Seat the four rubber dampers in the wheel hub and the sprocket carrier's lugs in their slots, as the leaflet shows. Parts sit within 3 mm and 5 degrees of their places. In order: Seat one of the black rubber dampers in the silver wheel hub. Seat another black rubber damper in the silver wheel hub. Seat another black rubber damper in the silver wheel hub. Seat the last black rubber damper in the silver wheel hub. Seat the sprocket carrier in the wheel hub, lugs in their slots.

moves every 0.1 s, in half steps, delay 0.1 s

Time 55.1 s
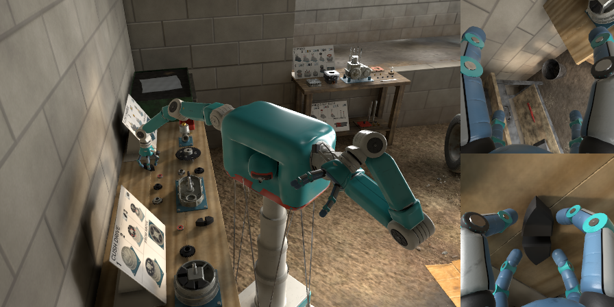C531 R375783685500600499402500478059t500464623i536500623m500536623r464500623e432688665 L550654444426560470473513595126t500573623i573500623m500427623r427500623e625683444

Rt500510500i490500500m500490500r505500500
Rt500507500i495500500m500495500r505500500
Rt500505500i495500500m500495500r505500500
Rt500499500i499500500m500496500r505500500
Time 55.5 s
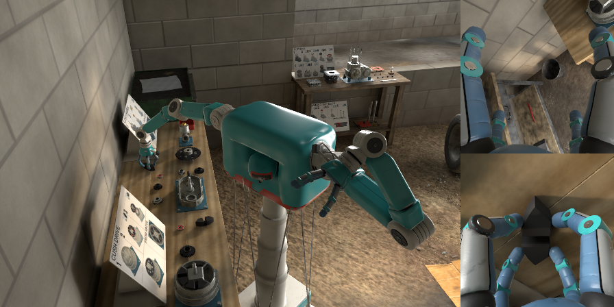C531 R375783685500600499402500478046t500471623i530500623m500530623r468500623e432688665 L550654444426560470473513595126t500573623i573500623m500427623r427500623e625683444

Rt500501500m500499500r501500500
Rt500505498i493500498m500494498r506500498
R500498500t500509497i488500496m500489496r511500496
Rt500510497i486500495m500486495r514500495
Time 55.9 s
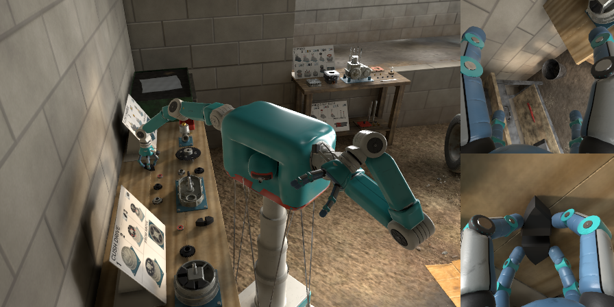C531 R375783685500600499402500478043t500472623i528500623m500528623r470500623e432688665 L550654444426560470473513595126t500573623i573500623m500427623r427500623e625683444

hold
Ri488500496m500488496
hold
hold
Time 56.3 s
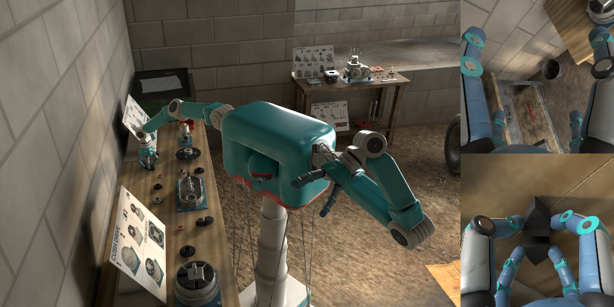C531 R375783685500600499402500478041t500473623i527500622m500527622r471500623e432688665 L550654444426560470473513595126t500573623i573500623m500427623r427500623e625683444

R500474496
R500450486500498502500
R501432466502496508500
R502428442502496512500
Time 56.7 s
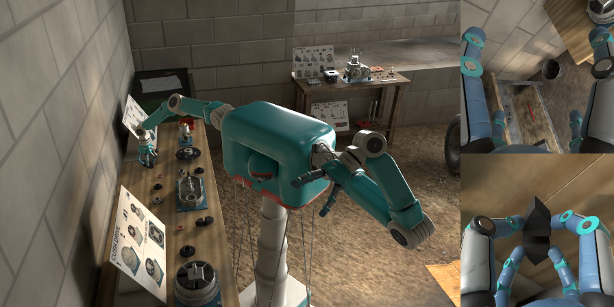C531 R375777683498600500403498477041t500473623i527500622m500527622r471500623e432681667 L550654444426560470473513595126t500573623i573500623m500427623r427500623e625683444

R503432422503496516500
R505442410505496520500
R507450404505494520500
R507456398503494520500
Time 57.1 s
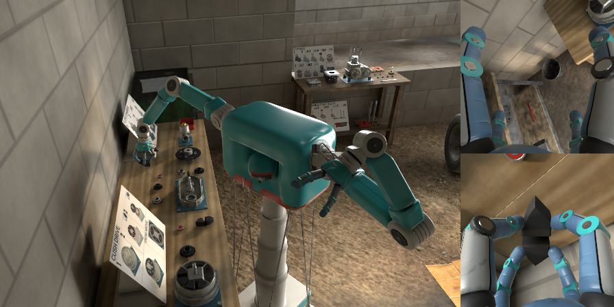C531 R375763666485599503405486474040t500473623i527500622m500527622r471500623e432658665 L550654444426560470473513595126t500573623i573500623m500427623r427500623e625683444

R509460396501494520500
R513464396501494518500
R515466395501492516500
R517468397500492514500
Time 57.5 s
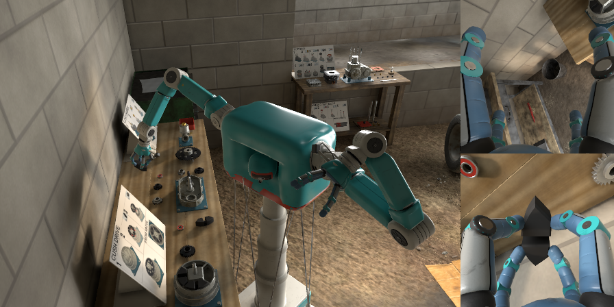C531 R377753640469595503410471467040t500473623i527500622m500527622r471500623e433644660 L550654444426560470473513595126t500573623i573500623m500427623r427500623e625683444

R521470399500492512500
R525472401498492508500
R529476399496490506500
R533478401496488504500
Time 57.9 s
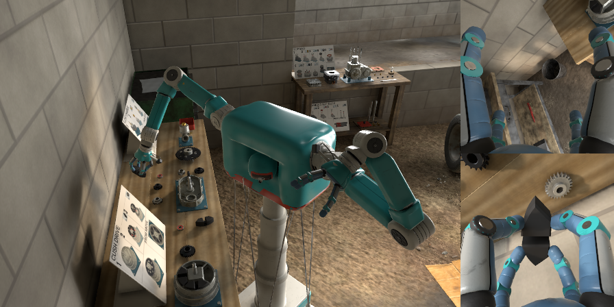C531 R382748617462592500415464462040t500473623i527500622m500527622r471500623e432647660 L550654444426560470473513595126t500573623i573500623m500427623r427500623e625683444

R537480403496488500500
R541482403494488498500e482566509
R545484404492488498500e478570497
R547484406492488498500e476576491
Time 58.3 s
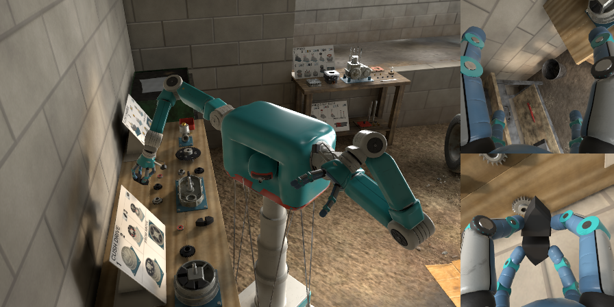C531 R391744595462592492419463455040t500473623i527500622m500527622r471500623e428661662 L550654444426560470473513595126t500573623i573500623m500427623r427500623e625683444

R553486408494488496500e471582481
R555486410494488496500t500508497m499489496e469584465
R557486410494486494500m499489496e469580457
R561486412492486494500m499489496e470574445
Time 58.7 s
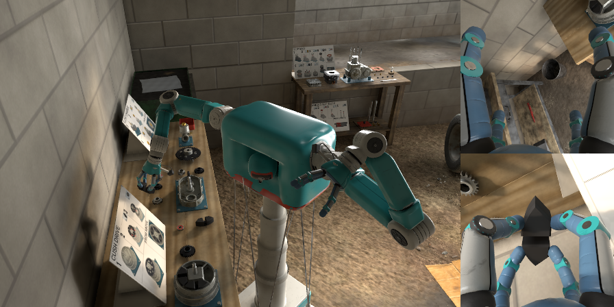C531 R402741577465593485422463450040t500473623i527500622m500527622r471500623e424674658 L550654444426560470473513595126t500573623i573500623m500427623r427500623e625683444

R563488416492488494500m499489496r512501496e472568435
R565488418494488494500m499489496r512501496e472562427
R569488418494488494500i489501496m499489496r512501496
R571488420494488494500i489501496m498489496r512501496
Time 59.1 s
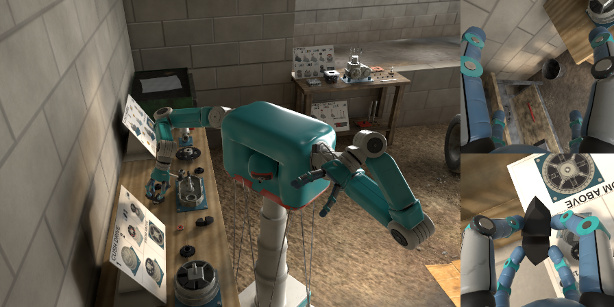C531 R416739558471593478425463445040t500473623i527500622m500527622r471500623e417690644 L550654444426560470473513595126t500573623i573500623m500427623r427500623e625683444

R571488422494488494500i489501496m498489496r512501496
R571488420494488494500m498489496r512501496
R569490418496488492500m498489496r512501496
R567492416500488492500i489501497m498489497r512501496
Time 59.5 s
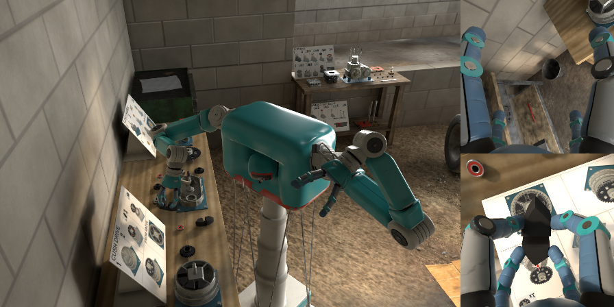C531 R432736540477593471429464439040t500473623i527500622m500527622r471500623e414701623 L550654444426560470473513595126t500573623i573500623m500427623r427500623e625683444

R565492414502488492500i489501497m498489497r512501496
R561492412506488492500i489501497m498489497
R557494408510488492500i489501496m498489496r512501496e514484381
R551494404514488492500i489501496m498489496r512501496e516464383
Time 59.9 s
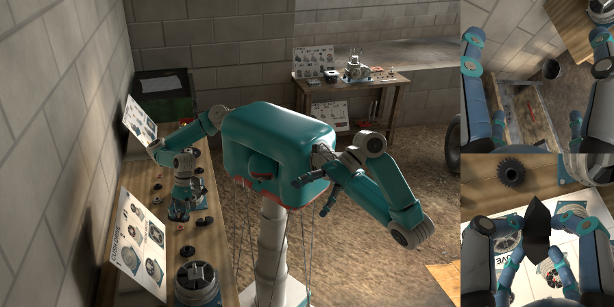C531 R448735518486596474434472431040t500473623i527500623m500527623r471500623e416704591 L550654444426560470473513595126t500573623i573500623m500427623r427500623e625683444

R545498400518488489500i489501496m498489496r512501496e530468383
R539506399524488487500i489501496m498489496r512501496
R533522403526488489500i489501496m498489496r512501496
R529540413522490489500i489501496m498489496r512501496
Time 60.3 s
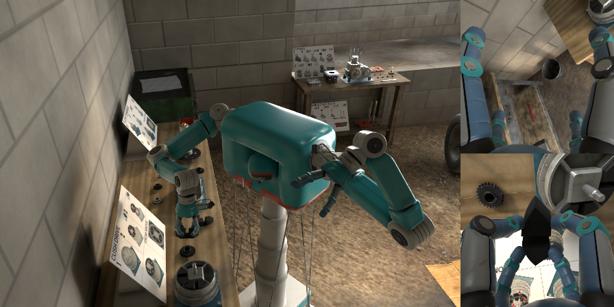C531 R456737499495599488438487422040t500473623i527500623m500527623r471500623e423699571 L550654444426560470473513595126t500573623i573500623m500427623r427500623e625683444

R522556437516492491500i489501496m498489496r512501496
R513564462510494496500i489501496m498489496r512501496
R503558482504498498500i489501496m498489496r512501496
R502544494i489501496m498489496r512501496
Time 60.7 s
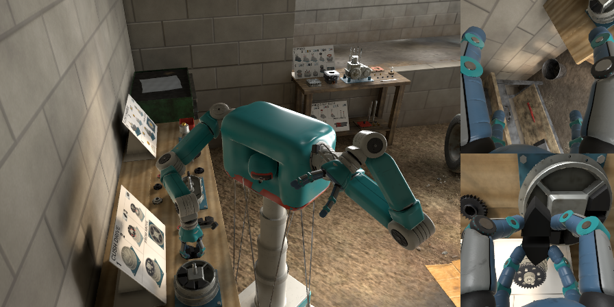C531 R461750487500600500442500418040t500473623i527500623m500527622r471500623e435700556 L550654444426560470473513595126t500573623i573500623m500427623r427500623e625683444

R500524498i489501496m498489496r512501496
Ri489501496m498489496r512501496
Ri489501496m498489496r512501496
Ri489501496m498489496r512501496
